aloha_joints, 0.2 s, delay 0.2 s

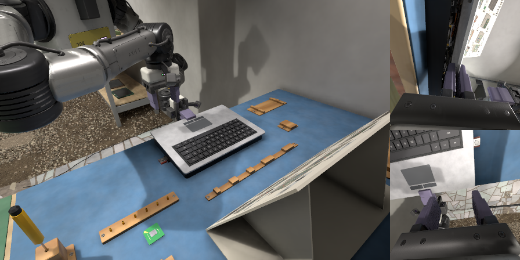R joints 74 43 -83 125 78 -93 122, 405 -150 152, 0 0 -100, -65 -76 0, 59. L joints 36 26 -85 107 -51 -40 2, 447 -55 41, 76 -65 -8, 6 -5 100, 5. Torso joints 295. Base. Camera 659 -672 406, -26 80 -54, 96 26 -7
[0.624, 0.459, -1.487, 1.866, -0.890, -0.697, 0.039, 0.05, 1.295, 0.752, -1.448, 2.189, 1.365, -1.629, 2.127, 0.63, 0.295, 0.000, 0.000, 0.000]

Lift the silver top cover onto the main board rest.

[0.579, 0.532, -1.453, 1.909, -1.024, -0.664, 0.134, 0.00, 1.295, 0.750, -1.449, 2.186, 1.363, -1.628, 2.125, 0.63, 0.296, 0.000, 0.000, 0.000]
